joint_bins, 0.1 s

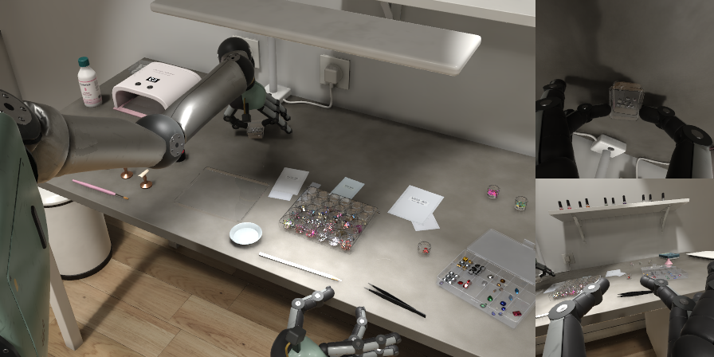R joints 23 23 -83 99 47 -1 119, 528 98 95, 81 56 18, 58 -81 -6, 42, tips 0 -30 145, 23 102 129, 0 29 146, -23 99 132. L joints 45 33 36 44 34 -79 -100, 542 771 21, 20 20 -96, -94 32 -13, 34, tips 0 27 129, 23 -83 143, 0 -25 131, -23 -78 145. Torso joints 654. Camera 283 -529 860, 17 78 -60, 97 -24 -4

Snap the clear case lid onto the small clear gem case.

128 128 128 128 128 128 128 85 128 128 128 128 128 128 128 128 128 128 128 128 126 126 132 133 127 129 126 39 128 128 128 128 128 128 128 128 128 128 128 128 128
